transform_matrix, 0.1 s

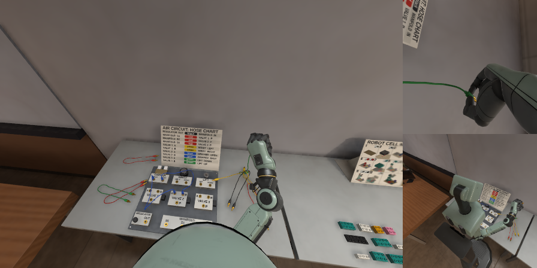R 567 -258 433, 83 -56 -5, 49 66 57, 0, tips 21 42 128, 24 67 131, 8 54 76, -13 52 67. Base. Head 3 44. Camera 112 4 889, 72 4 -70, 5 -100 0
matrix: 0.281 0.488 0.826 0.567 0.495 0.664 -0.561 -0.258 -0.822 0.566 -0.055 0.433; gripper: 0.000; thumb: 0.021 0.042 0.128; index: 0.024 0.067 0.131; middle: 0.008 0.054 0.076; ring: -0.013 0.052 0.067
base: 0.000 0.000 0.000
head: 0.053 0.769

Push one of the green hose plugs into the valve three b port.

matrix: 0.433 0.379 0.818 0.562 0.432 0.709 -0.557 -0.249 -0.791 0.595 0.143 0.486; thumb: 0.025 0.061 0.118; index: 0.029 0.050 0.120
